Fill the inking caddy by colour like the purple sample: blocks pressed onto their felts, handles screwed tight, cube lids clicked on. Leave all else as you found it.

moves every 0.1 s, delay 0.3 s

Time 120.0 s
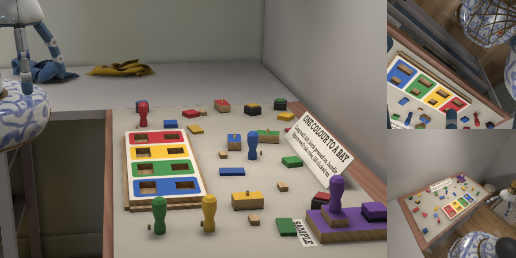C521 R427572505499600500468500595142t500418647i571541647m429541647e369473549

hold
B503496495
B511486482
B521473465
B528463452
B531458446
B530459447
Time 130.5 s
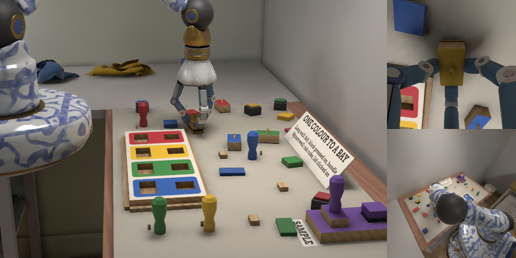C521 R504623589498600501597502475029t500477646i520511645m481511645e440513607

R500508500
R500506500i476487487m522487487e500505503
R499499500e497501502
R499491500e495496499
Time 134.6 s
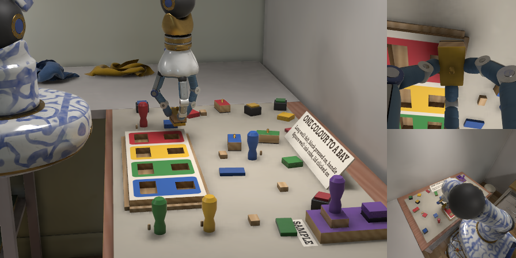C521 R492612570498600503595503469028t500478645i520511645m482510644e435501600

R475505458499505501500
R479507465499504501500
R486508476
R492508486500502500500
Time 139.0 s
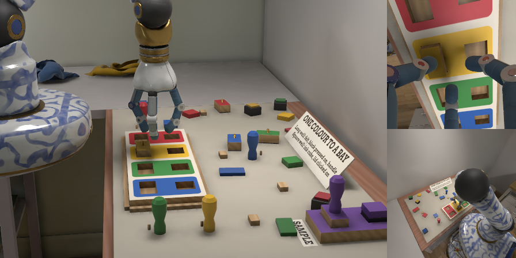C521 R483612546499600502577502436041t500471646i525514646m476514646e441498592

R549500524500539500500e519531510
R549502524500539500500e521531506
R548504524499539500500e522531503
R549506524499539499500e524532499
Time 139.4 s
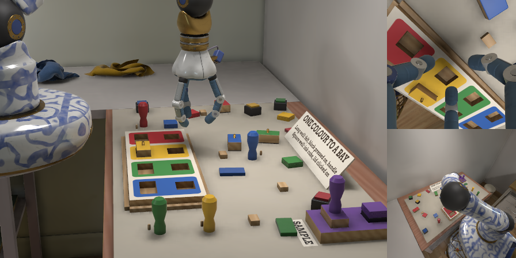C521 R504609556497600501531502405047t500468646i528516646m473516646e447511601

R548508524500538499500e525531495
R543512521500534499500e525530492
R537514518500530499500e523526490
R525515512501520499500e516520492
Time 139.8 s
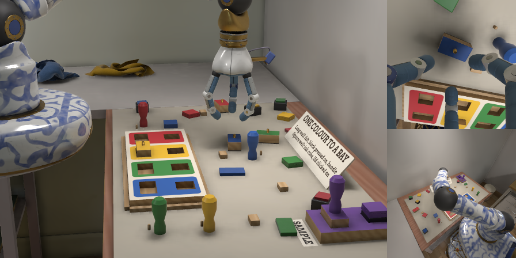C521 R525611565497600500474499404048t500468646i528516646m472516647e457524602

R513513506501511499500
R506508502
hold
R500500500
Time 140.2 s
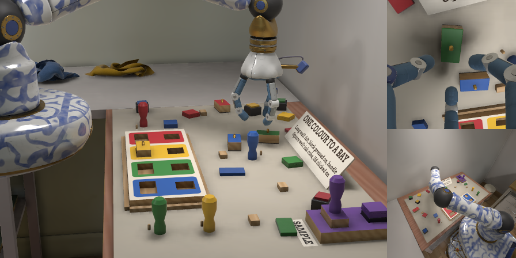C521 R540616573497600500437498423048t500468646i528516646m472516647e466536598

hold
R500500500
R501502499
R502506498500501499500
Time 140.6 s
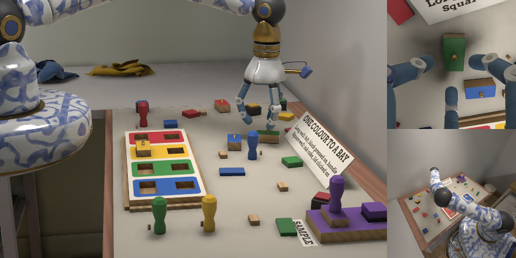C521 R542618573498600500434499425048t500468646i528516646m472516647e467537598

R502511497
R501515497t500502500i498499500m502499500
R501514498t500508500i493496500m507496500
R500511500t500511500i490494500m510494500
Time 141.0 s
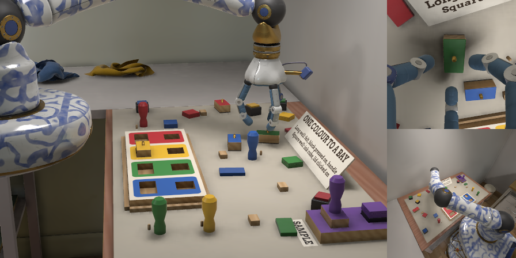C521 R542620573498600500433499425048t500468646i528516646m472516647e467538597

R500506500t500511500i490494500m510494500
Rt500503500i498499500m502499500
Rt500506497i490494495m510494495
Rt500514492i480488488m520489488
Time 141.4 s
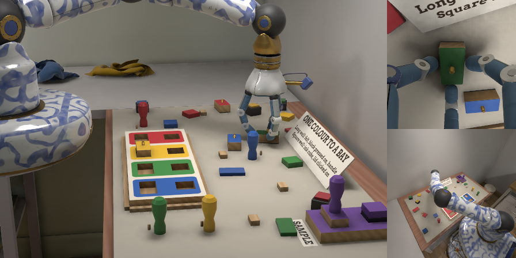C521 R542625572499600500433499426036t500475646i523513647m478513647e468541597

Rt500520489i474485483m526485483
Rt500514493i482489490m518490490
Rt500512495i484490492m516492492
hold
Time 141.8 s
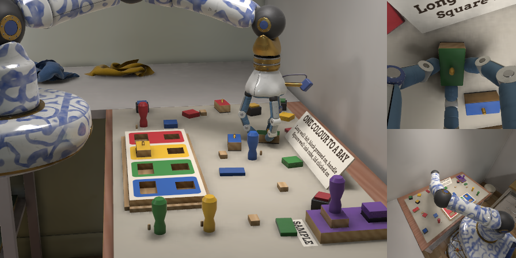C521 R542626572499600500433499426030t500477646i520512646m480511646e468541597

R500498500
R500493500
R500485498
R499472493500497500500e498486498
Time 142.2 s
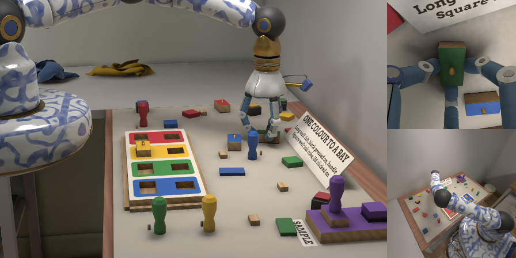C521 R542626572499600500433499426029t500477646i520512646m481511645e468541597

R499463487500494500500e498481496
R499461475500488500500e501479491
R499464462500482500500t500513494i484489491
R499472452500477500500t500514493i483488490m517491491
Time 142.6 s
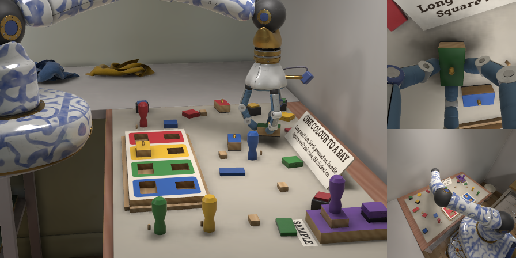C521 R542619571499600500434499425029t500477646i520512646m481511645e468537597

R498479448500475500500t500516492i480487488m519489489
R498487446500474500500t500518491i477486486m521488487e513488475
R499492445500473500500t500519491i476485485m522487487e515493473
R499496444499472500500
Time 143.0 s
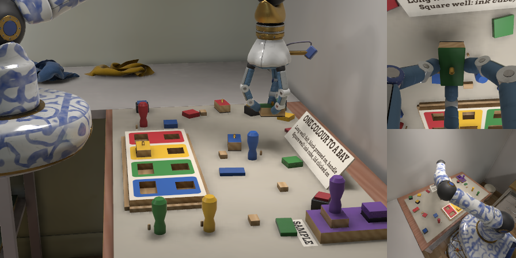C521 R542605557499600501455500411029t500477646i521512646m481511645e469528591

R499499443499472500500
R498503445500473500500
R499504444500473500500e516501465
R499505444499473500500e515504465
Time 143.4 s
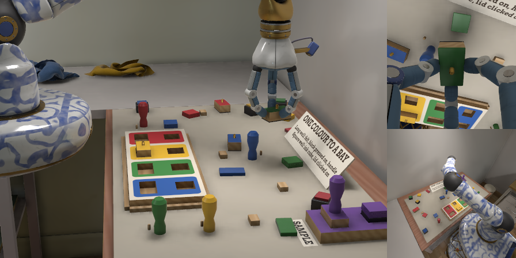C521 R541601533499600501493501400029t500478645i520511646m481510645e475523579

R499508446499473500500e513505463
R499510446500473500500e512506460
R499511445500473499500e511508458
R499513446500473499500e509511458
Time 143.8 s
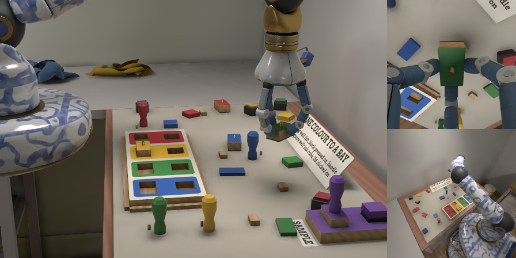C521 R540602510499600501532502405029t500478645i520511646m481510645e481523563

R498516448499474500500
R499518452499476500500
R499518459500480499500
R499516472500486499500
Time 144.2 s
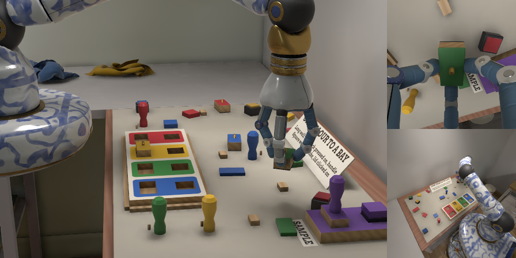C521 R538607487499600502567502425029t500478645i520511646m481510645e486526545

R500513485500493499500
R500507495499497500500t500516492i480486488m519490490
R500502499t500513494i485488491m514492493
hold
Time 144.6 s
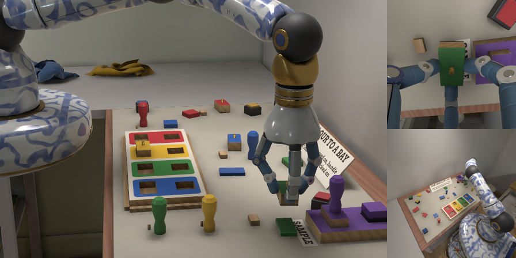C521 R538615470499600502586502448029t500478645i520511646m481510645e487532529

Ri484488491
R500498500
R500492500
R500484500
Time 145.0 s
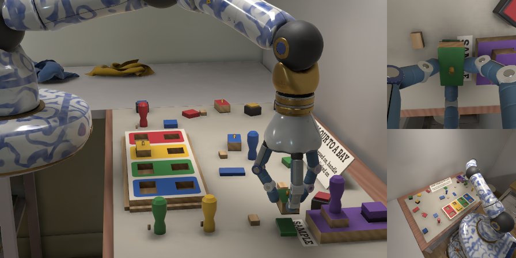C521 R537617468499600502587502451029t500477645i521511646m481511645e487534528

R499473501500500499500
R499463501e495484505
R499458500499500500500
R499460500499501500500t500514494i482488490m515491493
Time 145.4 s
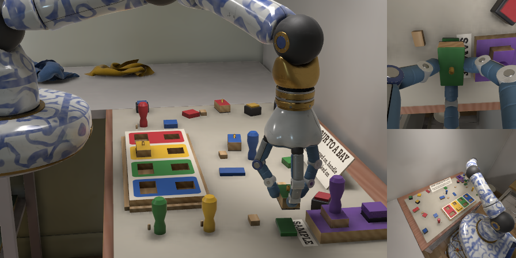C521 R538614468499600501587502450029t500477645i521511646m481511645e486532528

R498468500t500516493i481487489m516491492
R499478500t500518492i479486487m519489490
R500490499t500519491i477485486m520488489
hold
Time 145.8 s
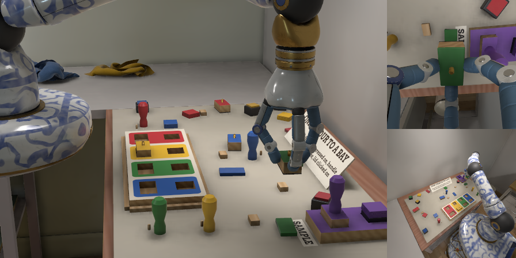C521 R538598468500600500587500450029t500477645i521511646m481511645e484525530

Ri478485486
hold
hold
R500506501
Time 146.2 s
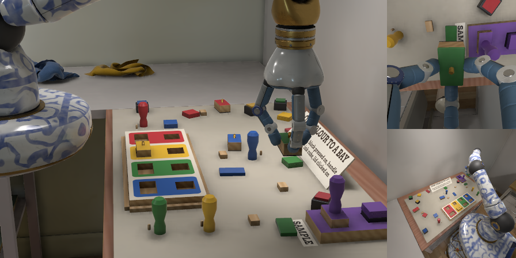C521 R537592468500600500587500450029t500477645i521511646m482510645e483522529

R500515501
R501528502
R501538504501500500500e507517504
R501543506502500500500
R501540506502500500500t501520490i477484485m520488488
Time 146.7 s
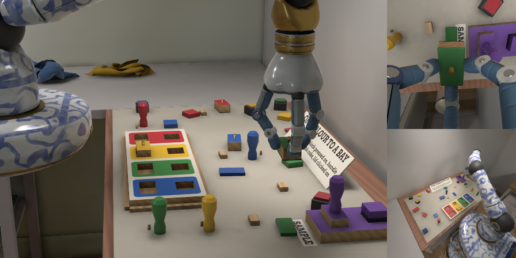C521 R537595468500600500587500450029t500477645i521511645m482510645e484523529

R500530505
R500519503501501500500
R500508502
hold
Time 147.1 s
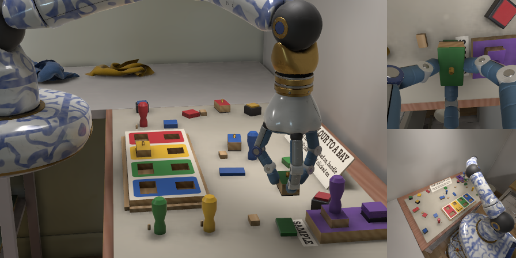C521 R538612471500600503586502450029t500477645i521511645m482510645e486530530

hold
R500500500
R500499500
R500493500
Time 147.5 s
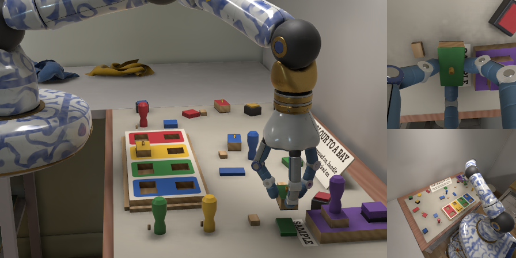C521 R538617472500600504586502449029t500477645i521511645m482510645e487533530

R499484500
R499472500499500500500
R499463500498500500500e496485506
R499459501498500500500
R499459501498500500500
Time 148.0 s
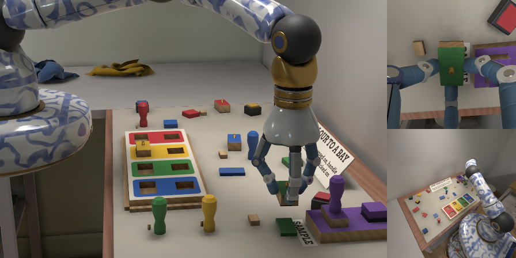C521 R538614472500600503586502449029t500477645i521511645m482510645e486531530

R499468500
R500479500
R500490500
hold
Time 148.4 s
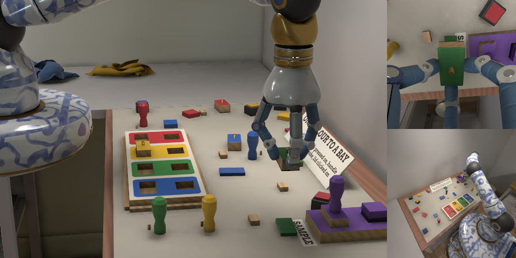C521 R537597472500600501586500449029t500477645i521511645m482510645e484523533

hold
hold
R500506499t501520490m519487489
R500515499
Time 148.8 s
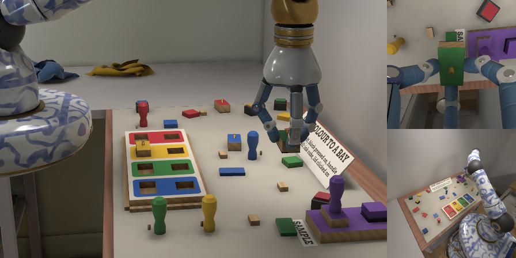C521 R537592472500600500586500449029t500477645i521511645m482510645e483521532

R501528497
R501538495501500500500e507519495
R501543492502500500500e508525491
R501541491502500500500
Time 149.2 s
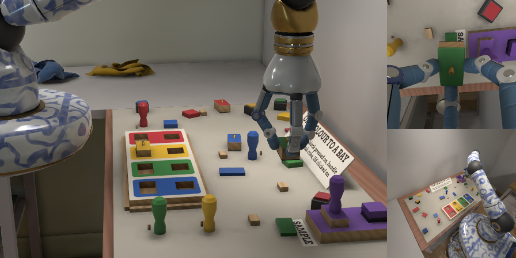C521 R537596471500600500586500449029t500477645i521511645m481510645e484522532

R501530493
R501518496501499500500
R500508498
R500502499500500500500
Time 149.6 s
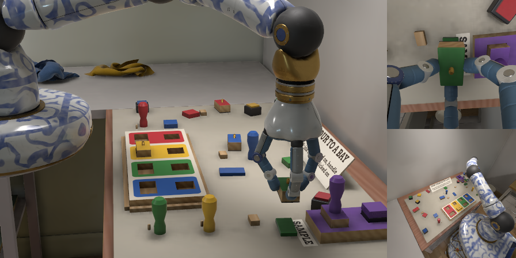C521 R538614468499600503586502449029t500477645i520511645m481510645e486532528

hold
hold
hold
R499502499
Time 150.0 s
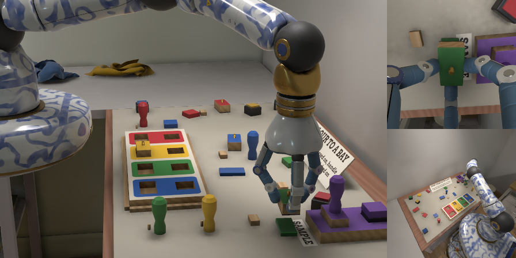C521 R538617467499600503586503449029t500477645i520511645m481510645e487535526

R498506498
R498510497
R499513497499500500500t501520490m519488490
R500512498
R500510500
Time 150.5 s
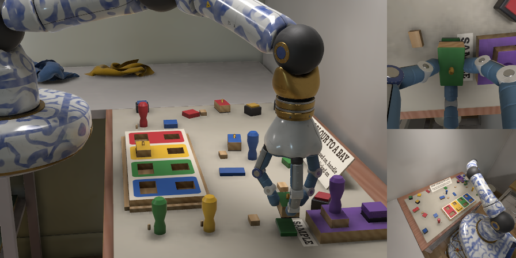C521 R537619467499600503586502449029t500477645i520511645m481510645e487535526

R500508500
R500508500
R500508500
R500509500
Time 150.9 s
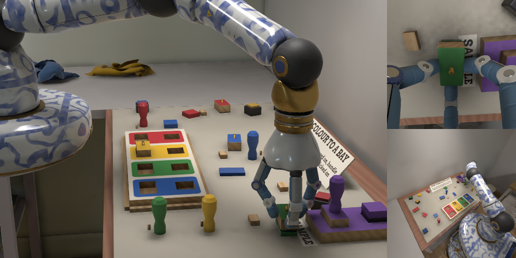C521 R537624466499600502586502449029t500477645i520511645m481510645e487537526

R500509500
R500508500t500518491i476487486m523488486
R500500500
R500492500
R500484500
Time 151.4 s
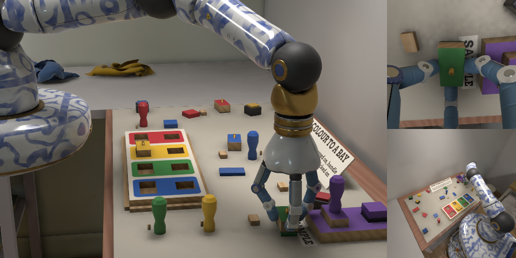C521 R537625466499600502586502449028t500478645i520511645m482510645e488538525

R499480501t500513495i483490492m516491492e499492504
R499486501t500512495m515492492
hold
R500499499t500513495
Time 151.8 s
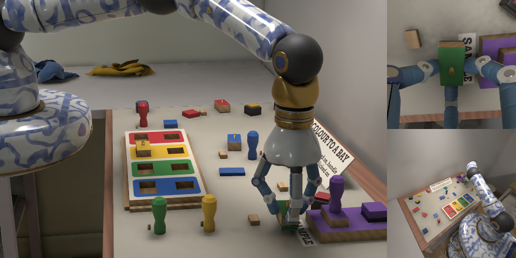C521 R537620466499600502586502449028t500477645i520511645m482510645e487536525

hold
R499500501
R496496504
R492493508
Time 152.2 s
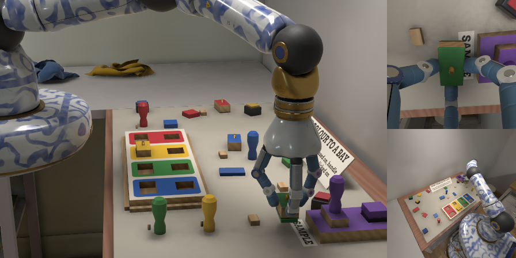C521 R537618466499600502586502449029t500477645i521511645m482510645e487535526

R482491515
R472491524501499501500
R465492531501498501500t500514494i482490490m516491491
R460493535500498500500t500516492i479488488m519489489e487470542
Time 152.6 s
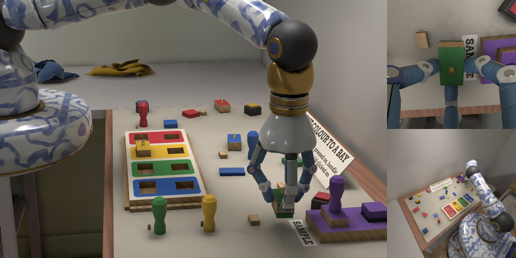C521 R534616469499600502586502449029t500477646i521511645m482510645e487533529

R458495536500498500500t500518491i477487486m521488487
R458496537501498501500t500519491i476486486m522488487
R458498537501498501500
R458499537501498501500e478476532
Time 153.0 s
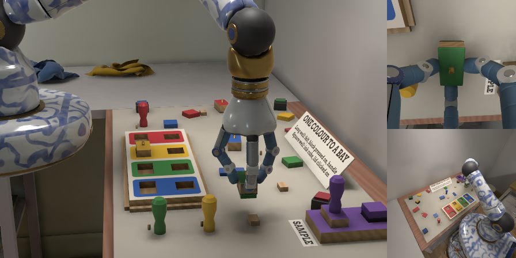C521 R520613482500600502587501451029t500477645i520511645m482510645e483520544

R459499537501498501500
R459500537
R458502537500498501500
R459503536500498501500e472482522
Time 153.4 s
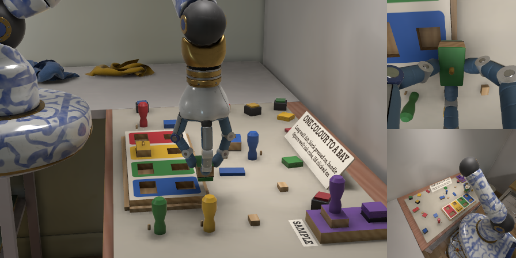C521 R502612498500600502589501454028t500477645i520511645m482510645e474508559

R462504534501498501500e474485519
R468506529
R477507521501499501500
R486507512
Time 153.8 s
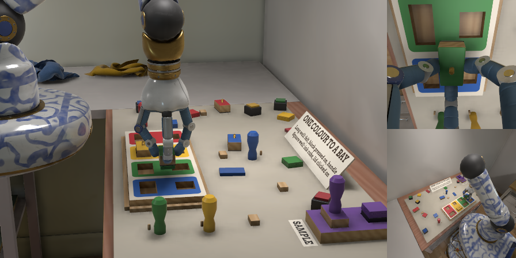C521 R485613514500600502590501457028t500477645i520511645m482510645e462498569

R494505505t500513494i483489491m516492492
Rt500513495i484490492m515492493
hold
Rm515492492
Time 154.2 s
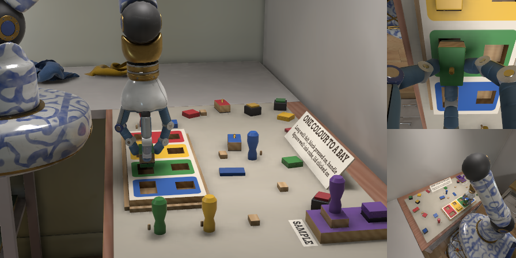C521 R476615521499600503591502458028t500477645i520511645m482510645e455494573

hold
R500501498499499501500
R500503497
R500504497499500501500
R499505498499500500500
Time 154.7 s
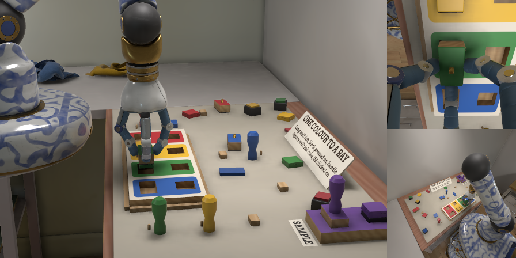C521 R476615522499600503591502458029t500477646i521511645m481510645e456494573

R500506499
R500505499
R500505500
R500505501
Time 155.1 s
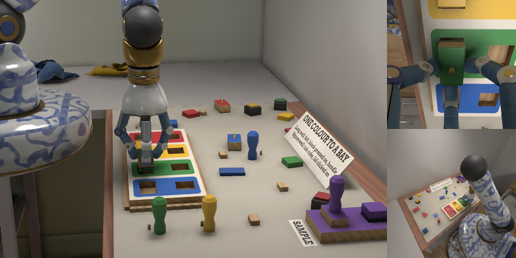C521 R476617521498600501591503458029t500477646i521511645m482510645e457496573

R500505500
hold
hold
R500501500
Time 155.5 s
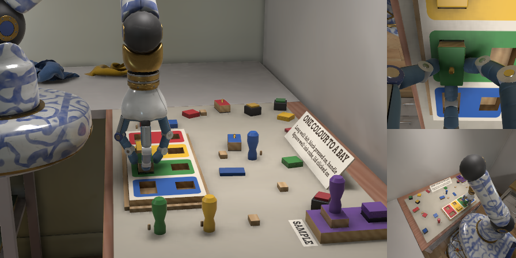C521 R476620521498600501591503458029t500477646i521511645m482510645e459497573

R500504500
R500506500
R500507500
R500508500t500514494i482489491m516491492
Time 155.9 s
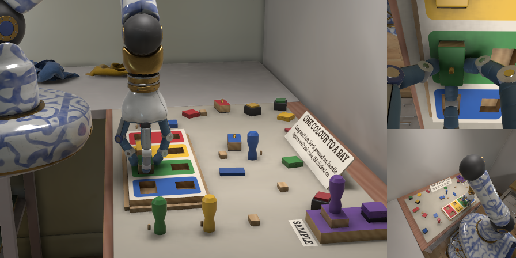C521 R476620520498600501591503458029t500477646i521511645m482510645e460497572

R500508500t500516493i480487489m517490491
Rt500513495i483490492m515492493
R500503501t500504499i494497498m505497498e501504504
R500499501t500499500i501500500m499500500
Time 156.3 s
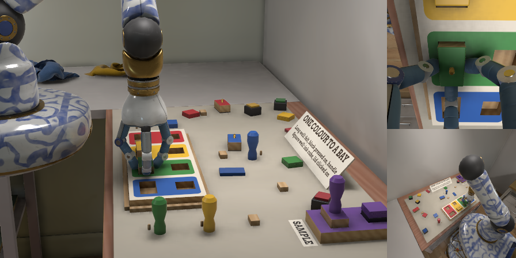C521 R476622520498600501591502458028t500477645i520512645m483510644e461498572

R500498501t500498500i501500500m499501500
R500498500t500498500i502500500m499501500
R500498500t500498500i502500500m498501500
hold
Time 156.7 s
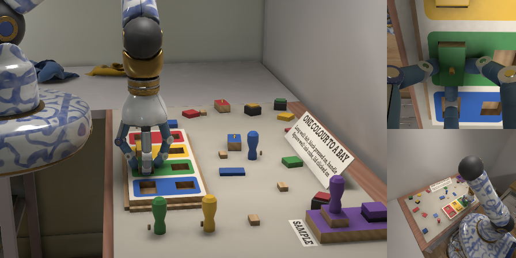C521 R476622520498600501591503459030t500477646i521513645m482510644e461499573

hold
Rt500499500i501501500m498501501
R500499500t500498500m497502501
R500493500t500497501i502501501m496503502
